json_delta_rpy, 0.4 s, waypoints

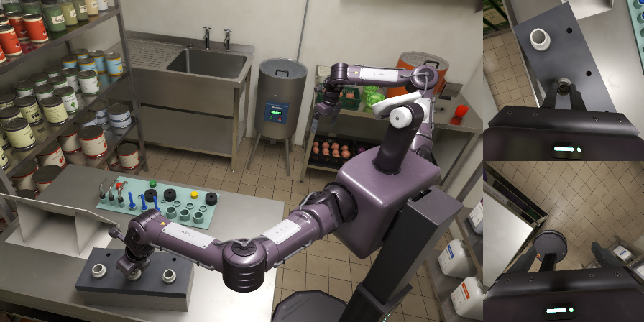R 484 -241 354, 0 0 -100, 0 -100 0, 110. L 370 698 182, 32 13 -94, 39 -92 0, 24. Base. Camera -270 779 1109, 62 -47 -63, -57 -82 6

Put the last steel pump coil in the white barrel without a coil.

{"right": {"position": {"x": -0.2, "y": -0.1, "z": 0.1}}, "left": {"position": {"x": 0.2, "y": -0.3, "z": -1.6}, "rotation": {"roll": 0.0, "pitch": -0.1, "yaw": 0.0}, "grip": 0.35}}
